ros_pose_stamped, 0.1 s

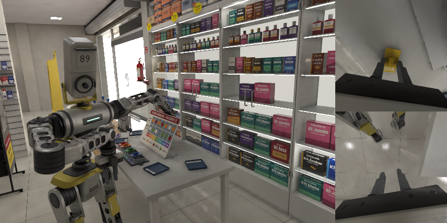R 266 -68 101, 0 0 -100, 26 96 0, 32. L 65 743 26, -4 -8 -100, -94 -33 7, 32. Base. Camera 983 -721 589, -52 83 -20, 85 52 -5
right_pose: {position: {x: 0.2663, y: -0.0683, z: 0.1010}, orientation: {x: -0.133, y: -0.991, z: 0.001, w: 0.001}}
right_gripper: {position: 0.0319}
left_pose: {position: {x: 0.0655, y: 0.7428, z: 0.0264}, orientation: {x: 0.814, y: -0.579, z: 0.006, w: 0.044}}
left_gripper: {position: 0.0320}
base: {forward: 0.0000, left: 0.0000, turn_left: 0.000}

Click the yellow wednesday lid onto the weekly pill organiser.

left_pose: {position: {x: 0.0655, y: 0.7426, z: 0.0266}, orientation: {x: 0.814, y: -0.579, z: 0.006, w: 0.044}}
left_gripper: {position: 0.0250}
base: {forward: 0.0000, left: -0.0001, turn_left: 0.000}
